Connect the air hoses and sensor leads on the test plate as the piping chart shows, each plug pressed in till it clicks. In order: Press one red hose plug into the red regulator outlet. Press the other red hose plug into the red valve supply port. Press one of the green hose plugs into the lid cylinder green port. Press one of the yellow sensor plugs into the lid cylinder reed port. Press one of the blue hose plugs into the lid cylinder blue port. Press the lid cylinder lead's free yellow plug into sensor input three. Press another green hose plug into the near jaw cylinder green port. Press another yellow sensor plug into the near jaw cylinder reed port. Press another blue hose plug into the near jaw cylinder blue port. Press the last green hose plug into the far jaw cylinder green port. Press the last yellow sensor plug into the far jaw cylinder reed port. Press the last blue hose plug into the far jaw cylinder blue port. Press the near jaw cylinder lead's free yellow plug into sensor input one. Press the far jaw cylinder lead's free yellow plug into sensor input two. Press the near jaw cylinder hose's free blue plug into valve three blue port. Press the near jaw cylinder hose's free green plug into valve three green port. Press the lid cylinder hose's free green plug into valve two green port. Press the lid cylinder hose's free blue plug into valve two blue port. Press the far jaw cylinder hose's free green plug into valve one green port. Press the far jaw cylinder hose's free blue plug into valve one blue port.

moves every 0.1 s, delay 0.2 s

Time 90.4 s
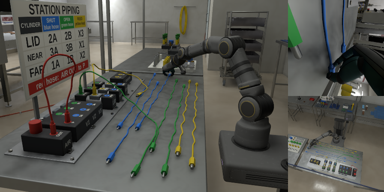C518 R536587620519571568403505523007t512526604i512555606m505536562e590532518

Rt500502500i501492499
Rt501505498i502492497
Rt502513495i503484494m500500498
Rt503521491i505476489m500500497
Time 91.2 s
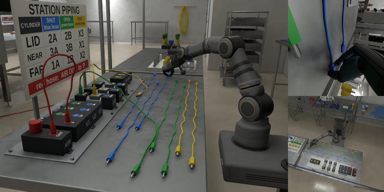C518 R536587620519571568403505523001t513531604i513552605m505537560e590532518

R500486497498500500500
R496473491496501501500
R490461481493501503500t501517493i503481492m500500498
R482462468488502504500t500511496i502487496m500500498
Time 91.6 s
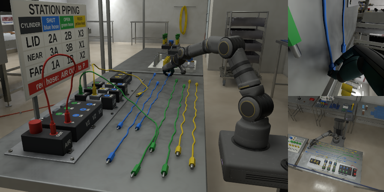C518 R536586620520571567403505523001t513530604i513551605m505537557e590532518

R475467457484503506500t500508497i502490497m500500498
R471474450481504508500m500501498
R470477447479504509500t500511496i502487496
R470478447478504509500t501514495i503485494
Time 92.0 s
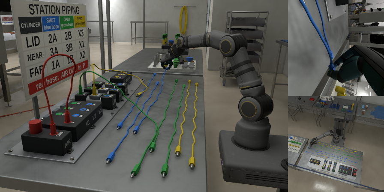C518 R532575613518578560403504524002t513530604i513551605m505537555e590530513

R470478447478503509500t501516494i503483493
R469478447478503509500t501518493i503481492
R470479448478503509500t502521491i503480491
R470480448478504509500t502522491i503479491
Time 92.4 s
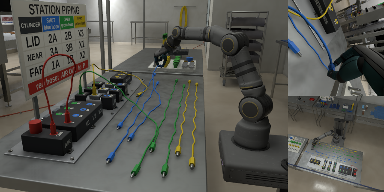C518 R520566591510593534404500529002t513529604i514550605m505538553e589528509

R470482447479504509500
R469483446480503508500
R469485446480503508500
R469487446481503508500
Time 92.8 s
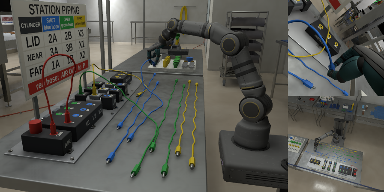C518 R511560574502599512405498533002t513530604i513550605m505538553e588527506

R469490445481503508500
R469492444482503508500
R469495445482503508500
R469497444483503507500
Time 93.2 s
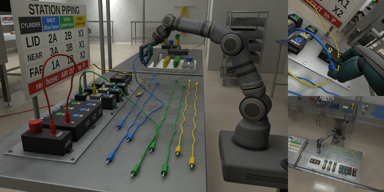C518 R500554554492599488407497537002t513530604i515550605m505538553e588527503

R469499444483503507500
R468500444484502507500
R468501444485502507500
R469502444485502507500
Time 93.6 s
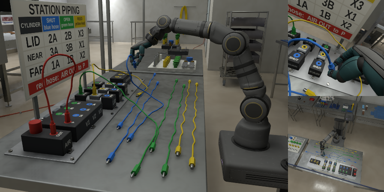C518 R487553530482592466409498542002t513530604i515550605m505538553e587526500

R469502444485503507500
R469503444484503507500
R469503444485503506500
R472509449487502505500t504521491
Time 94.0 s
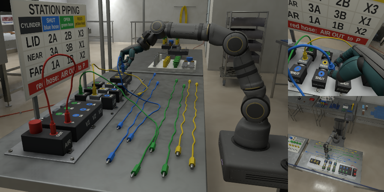C518 R476553510474583450410498544002t513530604i515550605m505538553e586526497

R477517458490502504500
R484525471493501503500
R490526482t502515494i501485494m500500499
R495521491t501509497i500491497
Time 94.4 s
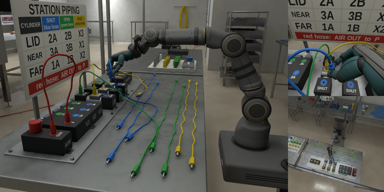C518 R467554493468573439412500547002t513530604i515550605m505538553e582527494

R498512497
hold
hold
hold
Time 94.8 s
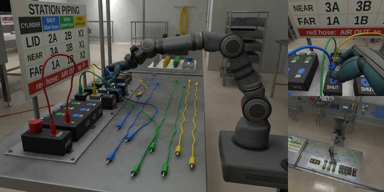C518 R463563486466569436412501548003t514529604i513550605m505538552e581528494

hold
hold
hold
R500499501
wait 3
R500504501
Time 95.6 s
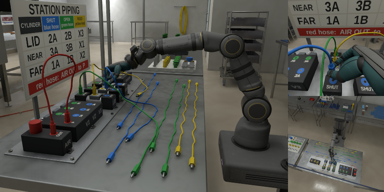C518 R463563486466569437412501548003t514529604i513551605m505538552e581528494

R499508501
R499510501
R499508501
R500507501
R500507501
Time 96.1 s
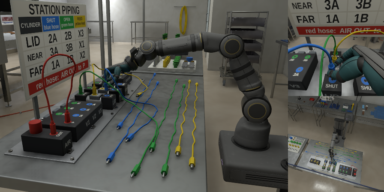C518 R463565486466570437412501548003t514529604i513551605m505538552e580528495

hold
hold
hold
R500501500500500501500t499512496i502489496
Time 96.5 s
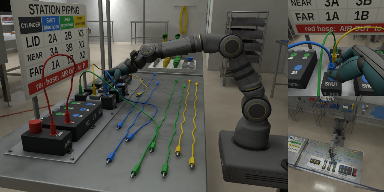C518 R463568486466569436412500548003t515529604i513550605m505538552e580528495

R500501500501500502500t499514495i502487495
R501502500501500503500t500517493i503484493
R501502500501500503500t500520492i503481492
R501502500501500503500t500523490i503478490
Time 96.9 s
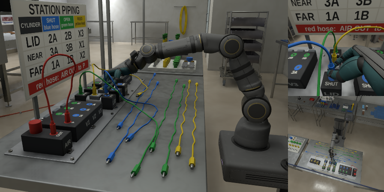C518 R463568486466569436412500548002t515529604i514550605m505538552e580528495

R501502500501500502500t501526488i503475488
R500502500501500502500t501528486i503473486
R500503500501500502500t502529485i504472485
R500506500501500502500
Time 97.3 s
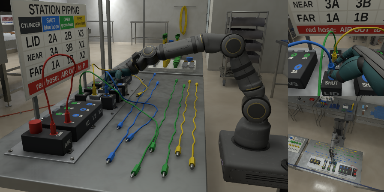C518 R464568486463569438412496548001t515530604i515550605m505538552e582528495

R501510500
R500513500
R500514499
R500513498
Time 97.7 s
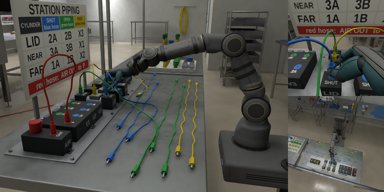C518 R464569486461568438412493548001t515531604i513550605m505538552e582527496

R500512497
R500511497t498527486i506471484
R500511498t499527486i506470484
hold
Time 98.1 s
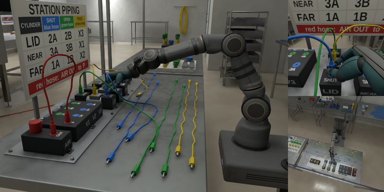C518 R464571486460568439413492548000t518531603i514550605m505538552e582527496

hold
hold
R500503500
R500499501
R500497501
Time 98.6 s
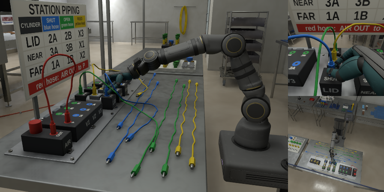C518 R464572486460568439413492548000t518531603i513551605m505538552e582527496

R500497501
hold
hold
Rt500521490i504477489
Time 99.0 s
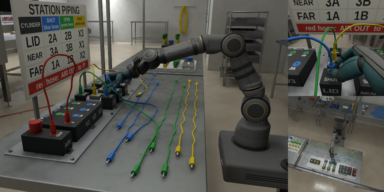C518 R464571486461569438412493547000t516531603i513550605m505538552e582527496

R500499502t500508497i501492497
R500498503t500499500i500501500
R501496505t500499500i499501500
R505488511t500499500i500502500
R509478515t500499500i500502500
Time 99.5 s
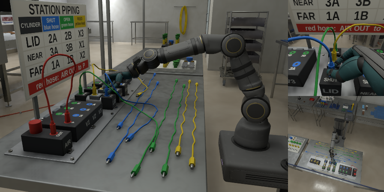C518 R464571486461569438412493547003t516529604i513551605m505538552e582527496

R512464519t500496500i500504500m500500502
R516455520t498495500m500500503
R525454523498498500500m500499507
R537461524496497499500t497498500m500499504
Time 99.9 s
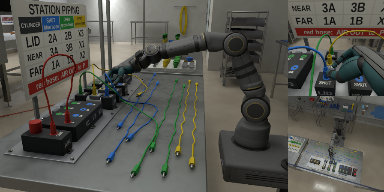C518 R466564491461569438412493548006t516527604i513554605m505538552e585526496

R548471525494495498500m500500502
R554479524493495498500m500499503
R557485523493494498500
R558487523493494498500m500499503
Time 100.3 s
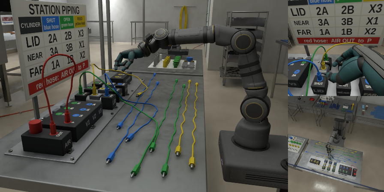C518 R475551498463567436411495546011t514523604i513556605m505536558e593523494

R557487522493494497500m500500502
R554487521493494497500
R545489517494495498500m500501501
R533492513496496498500
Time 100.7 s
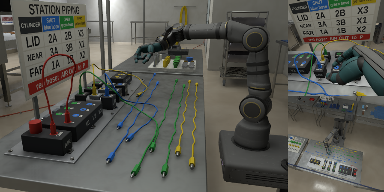C518 R498545507469562428408501540010t513523604i513556605m506535561e604521491

R519496508m500501501
hold
hold
hold
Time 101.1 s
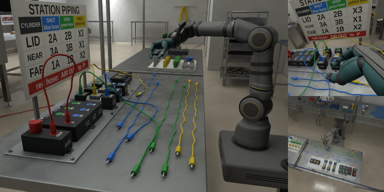C518 R511541512473558423407505536011t513523604i513556605m506536562e608521489

hold
hold
R499500500
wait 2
B500496500
B501484500
B501467500
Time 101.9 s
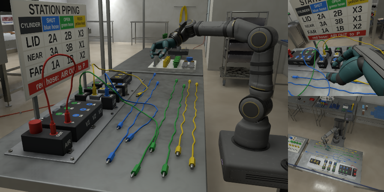C518 R512541512474558423407505535011t513523604i513556605m506537562e608521489

R500501504 B502453500
B502446499
B502447499
B502456500
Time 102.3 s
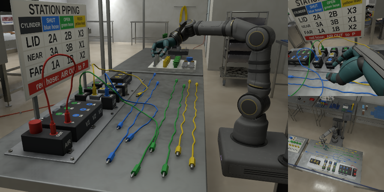C518 R513541520474558423407505535011t513523604i513556605m506537562e609521500

B501471500
hold
R499499497500500500500
hold
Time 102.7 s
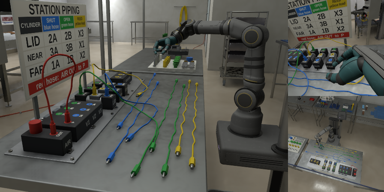C518 R516541540474558423407505535011t513523604i513556605m506537562e612521517

R499500500
hold
hold
hold
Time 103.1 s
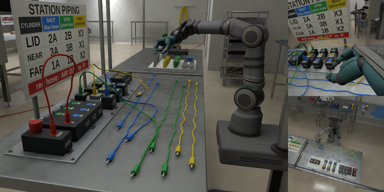C518 R516541541474558423407505535011t513523604i513556605m506537562e612521518

R494508502
R487518504
R477532506
R472540508
R469546509
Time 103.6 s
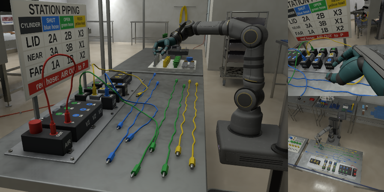C518 R516543541474558423407505535011t513523604i513556605m506537562e611521519

R469548509
R474549507
R481547505
R490540503
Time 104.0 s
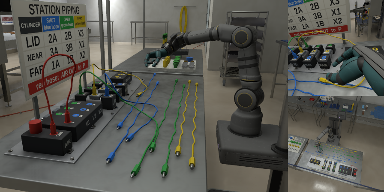C518 R505559544474558423407505535011t513523604i513556605m506537562e603522525

R495531502
R498518501
R500509501
hold
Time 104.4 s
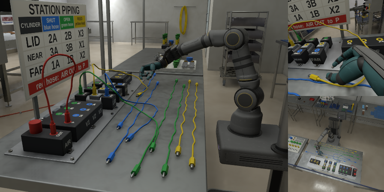C518 R499573545474558423407505535011t513523604i513556605m506537562e597525529

hold
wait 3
R500499500
hold
hold
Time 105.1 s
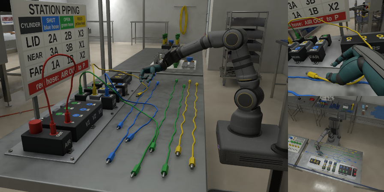C518 R500576545474558423407505535011t513523604i513556605m506537562e597525530

hold
R498501493
R495503485500501500500
R492506475500503500500
R490508470500504500500
R489509467500504500500
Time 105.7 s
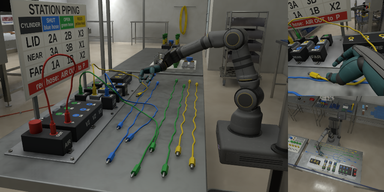C518 R499576543474558423407505536011t513523604i513556605m506537562e597524529

R489509468500503500500
R491511474
R494511482499502500500
R497509491
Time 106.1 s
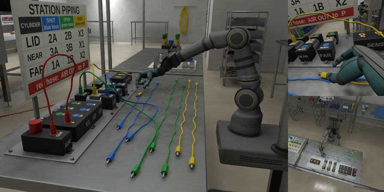C518 R495579532470558424408505540011t513523604i513556605m506537562e598523526

hold
hold
hold
R499501501503500499500
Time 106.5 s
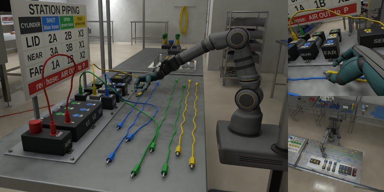C518 R494582527469557424409505541011t513523604i513556605m506537562e598524525

R499502500505499498500
R499503500506499497500
R500504500506500497500
R500507501504500498500
R500510500
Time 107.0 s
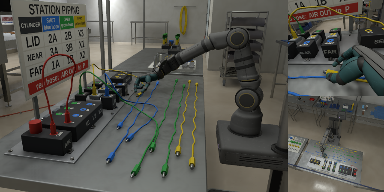C518 R494583527470560426409505541011t513523604i513556605m506537562e598523525

R500509500
R500505500
hold
hold
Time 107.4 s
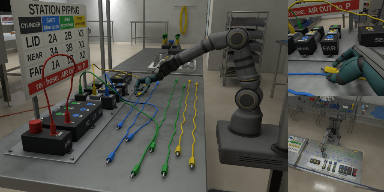C518 R494586527472564429409505541011t513523604i513556605m506537562e597524525

Rt500502501i500497500
Rt500504500i500495500
Ri500494500
Rt499505500i500494500
Ri501494500
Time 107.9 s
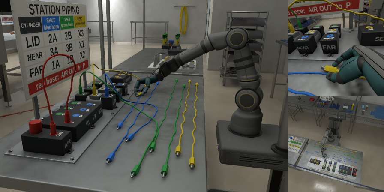C518 R494586527472564429409505541008t513524605i513554606m506537562e597524525

Rt499504500i500499500
Rt500507498i501492497
Rt501516495i503483494m500500498
Rt503523490i505475489m500500497
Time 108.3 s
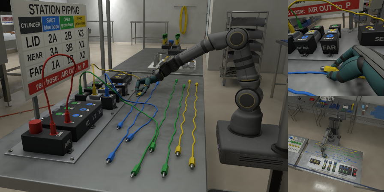C518 R494586527472564429409505541005t513526605i513550606m506537562e597524525

Rt503524490i505475489
Rm500500497
hold
R500498501t502524490i505476488m500500497
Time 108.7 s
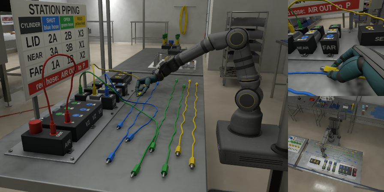C518 R494586527472564429409505541002t513528605i513548606m506537560e597524525

R500489502
R500477504501499500500
R499466508505497501500m500500497
R497461513510495501500
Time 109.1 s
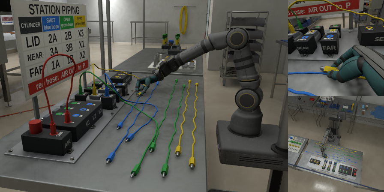C518 R494585527472564429409506541002t513528605i513548606m506537557e598524525

R494466517515493501500
R492473519518491502500
R490480520519490502500m500501499
R490482519519489502500
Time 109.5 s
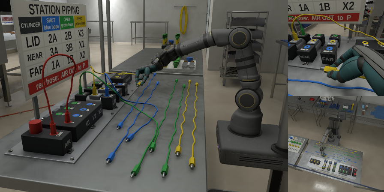C518 R493574531475571434407501537002t513528605i513548606m506537554e599523524

R490482519519490502500
R491482519520490502500
R491482519520490503500
R491483519520490502500
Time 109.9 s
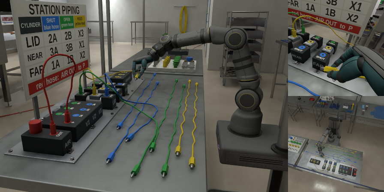C518 R490568538480582447404492525002t513528605i513548606m506538553e596524526

R491483519519490502500
R491484519520490502500
R491485519520489503500
R491486520520490503500
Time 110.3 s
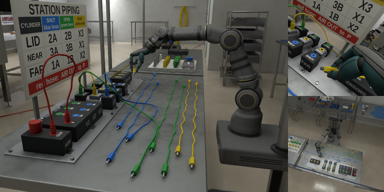C518 R487561546483593469402485508002t512528605i513548606m506538553e592526528

R491487521519490502500
R491489521519490502500
R491491522520490502500
R491493523520490502500
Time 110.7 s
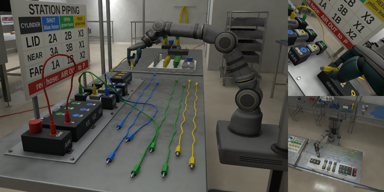C518 R484556553482598490402482492002t512528605i513548606m506538553e587529530

R490494524520490502500
R490496525520490502500
R490498526520490502500
R490500526520490502500
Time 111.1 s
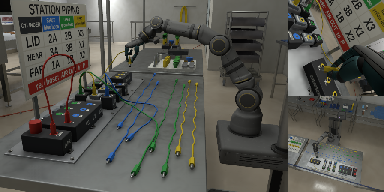C518 R480554562480597511405484475002t512528605i513548606m506538553e582532533

R490501527520489502500
R489502527519489503500
R490503528519490503500
R490505527519490502500
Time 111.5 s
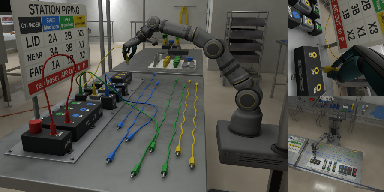C518 R477553572475592531409489460002t512528605i513548606m506538553e577537536

R491513526516492502500
R491522523512494501500
R493527517507497501500
R496524511
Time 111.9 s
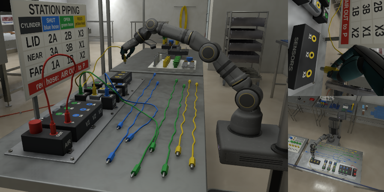C518 R473555582468582547415497447002t512528605i513548606m506538553e574541540

R498516506
hold
hold
R500500500
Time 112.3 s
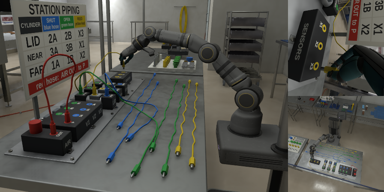C518 R471563587466579552417500445002t512528605i513548606m506538553e574542542

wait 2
R499503498
R498507497
R498509497
R498508498
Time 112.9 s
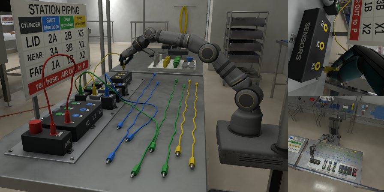C518 R471564587466579552417500445002t512528605i513548606m506538553e574542542

R499507499
R500507500
hold
hold
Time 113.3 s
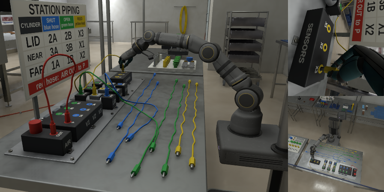C518 R470567586466579552417500445002t512528605i513548606m506538553e574541541

hold
R500502501t505528488i505472486
R501502501499499501500t506531485i507469482
R501502501499499502500t506532484i507468481m500500499
R501502502499500503500
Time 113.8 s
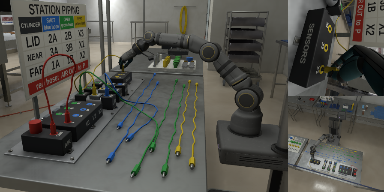C518 R470568586466578552417500445002t512528604i513548606m506538553e575541541

R501502502499500503500
R501502502
R502502502499500502500
R502502502499500502500
